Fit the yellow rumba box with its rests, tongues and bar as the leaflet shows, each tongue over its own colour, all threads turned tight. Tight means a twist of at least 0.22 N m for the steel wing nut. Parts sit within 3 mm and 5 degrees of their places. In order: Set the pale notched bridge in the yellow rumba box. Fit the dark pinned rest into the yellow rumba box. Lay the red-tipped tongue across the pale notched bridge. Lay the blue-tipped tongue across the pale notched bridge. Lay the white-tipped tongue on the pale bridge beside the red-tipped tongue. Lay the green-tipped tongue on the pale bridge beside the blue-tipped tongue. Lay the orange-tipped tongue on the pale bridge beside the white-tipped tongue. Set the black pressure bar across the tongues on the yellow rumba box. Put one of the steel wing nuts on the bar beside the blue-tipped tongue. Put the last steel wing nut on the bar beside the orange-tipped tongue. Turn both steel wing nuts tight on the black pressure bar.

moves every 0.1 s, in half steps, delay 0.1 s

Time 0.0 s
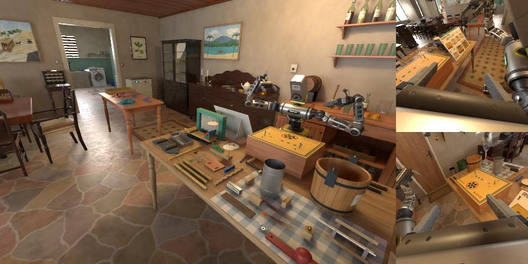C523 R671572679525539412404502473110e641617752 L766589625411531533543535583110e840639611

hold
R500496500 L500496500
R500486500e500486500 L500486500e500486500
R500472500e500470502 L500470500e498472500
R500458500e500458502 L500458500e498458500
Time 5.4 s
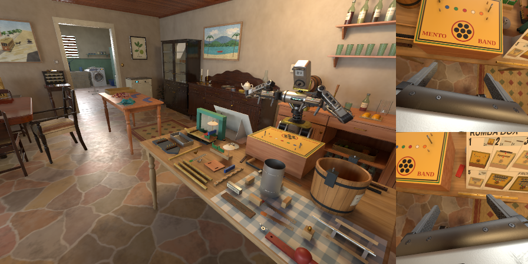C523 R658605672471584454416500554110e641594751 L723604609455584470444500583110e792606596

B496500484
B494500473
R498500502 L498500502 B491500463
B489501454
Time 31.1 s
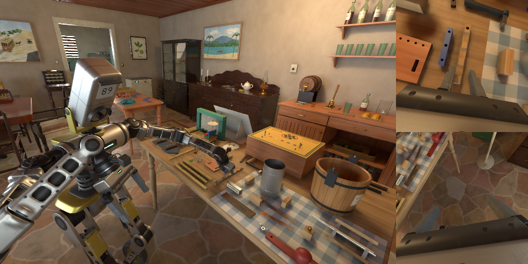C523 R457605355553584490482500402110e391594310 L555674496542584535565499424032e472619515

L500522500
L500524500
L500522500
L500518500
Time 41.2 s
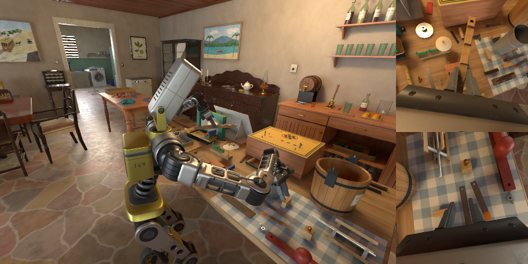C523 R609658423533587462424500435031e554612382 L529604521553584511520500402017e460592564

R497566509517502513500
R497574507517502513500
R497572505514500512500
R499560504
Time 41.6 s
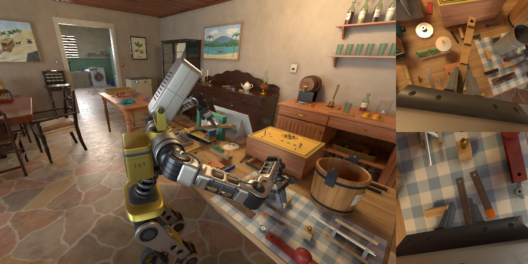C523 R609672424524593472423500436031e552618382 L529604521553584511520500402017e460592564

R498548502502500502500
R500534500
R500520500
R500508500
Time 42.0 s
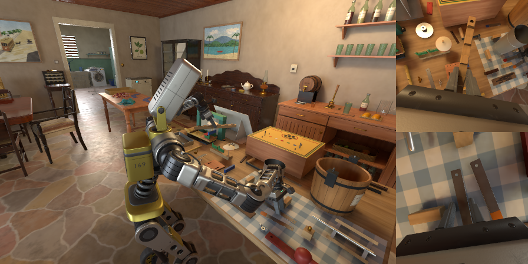C523 R609681424522594474423500436031e551621383 L529604521553584511520500402017e460592564

hold
R500508500500500500468
hold
hold
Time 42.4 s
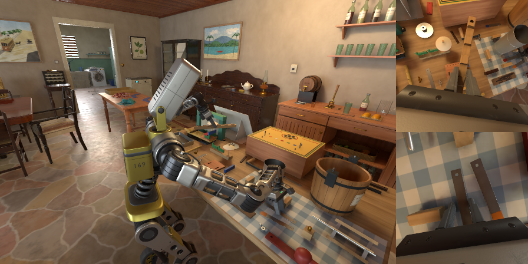C523 R609681424522594474423500436023e551621383 L529604521553584511520500402017e460592564

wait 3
R500494500
R498476500500498500500
R492440501500492500500
R484416503500486498500
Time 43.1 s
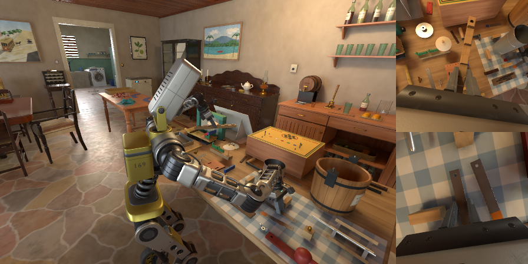C523 R608678424523594474424500435023e552619381 L529604521553584511520500402017e460593564

R477420506497476496500
R469434508495468497500
R465442508495464497500
R465442508497464496500
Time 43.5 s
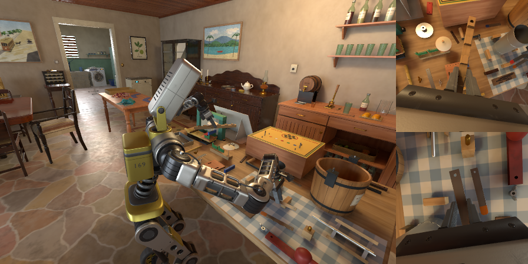C523 R603661426530593477439501421023e552613374 L529604521553584511520500402017e460592564

R465444508497464496500
R465444510497464496500
R466444512497464496500
R465444510497464494500
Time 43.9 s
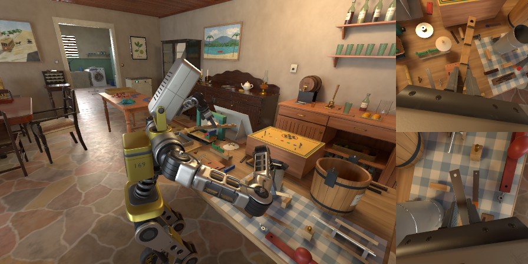C523 R595649428538591485463500407023e552609368 L529604521553584511520500402017e460592564

R463444511499464494500
R463446511499464496500
R465444510499464494500
R464444513499464494500
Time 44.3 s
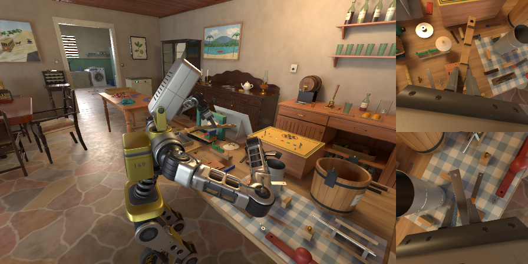C523 R587637430545589496490500401023e551604363 L529604521553584511520500402017e460592564

R464444513499464496500
R464444513501464496500
R463444511501464496500
R462444513501464494500e497474484
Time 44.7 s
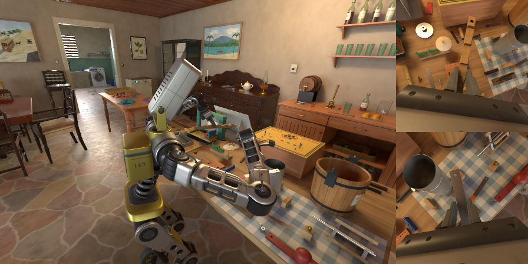C523 R579624433548587509517500401023e550600360 L529604521553584511520500402017e460592564

R462444513501464494500e496470489
R462444513501464496500
R464444513503464495500
R465452510503468495500
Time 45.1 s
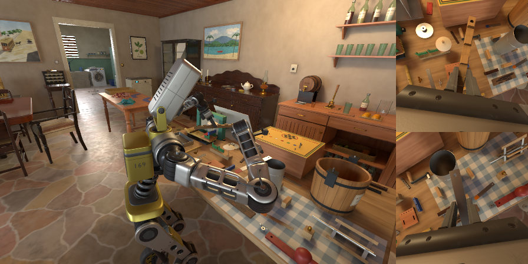C523 R570612436548585523543500410023e549594357 L529604521553584511520500402017e460592564

R475464507502476498500
R485478505500486500500
R492490503500494500500
hold
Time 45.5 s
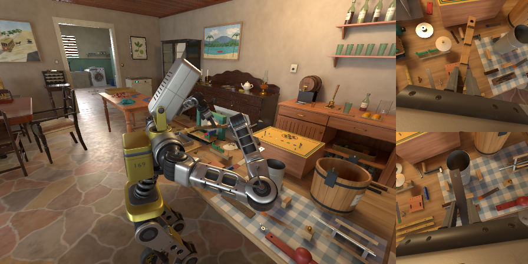C523 R566605437545584531557500418023e549592357 L529604521553584511520500402017e460592564

hold
hold
B499500502
B497500507
B495500514
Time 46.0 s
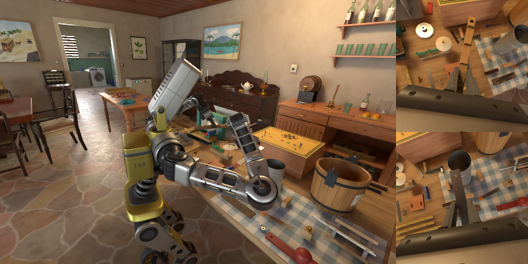C523 R565605438545584531557500418023e549592357 L529604521553584511521500402017e459592564

B492500522
B489500530
R498498500 B487500537
R498498500500498500500 B484499544
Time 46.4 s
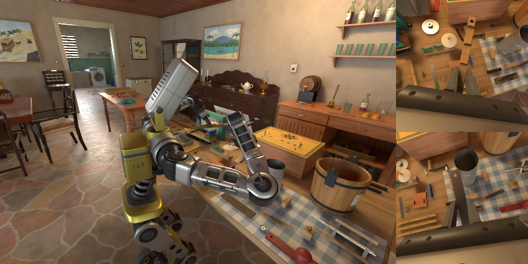C523 R561605445542584534563500423023e552592365 L519604525552584515528500404017e444592563

L498500500 B482499551
R500498500 B480499557
B478499562
R498500502 L498500502 B476498567
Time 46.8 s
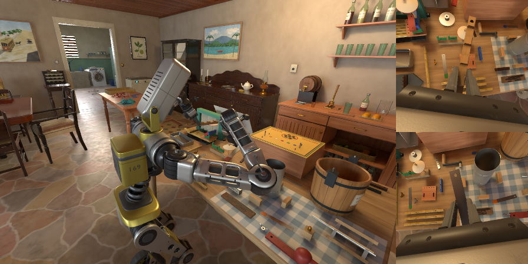C523 R552605459536584541575500434023e555592379 L496604531549584523543500410017e415592556

B475498571
B474498575
B472498578
B471498580
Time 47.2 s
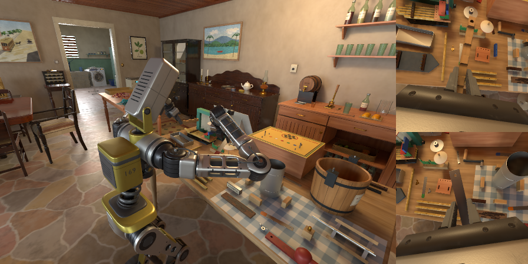C523 R534605476526584548588500453023e555592399 L464604534543584534562500421017e378593539

B471498582
B471498583
B471498583
B471498583
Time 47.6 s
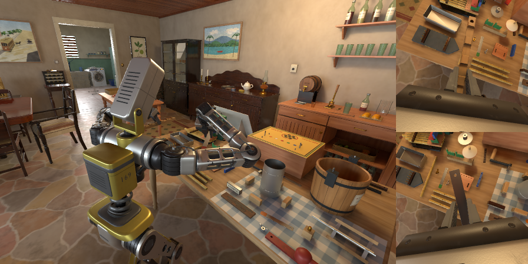C523 R511605489513584553597500476023e550592420 L429604528533584543579500439017e344593512

B471497582
B472498579
B473498576
B474498573
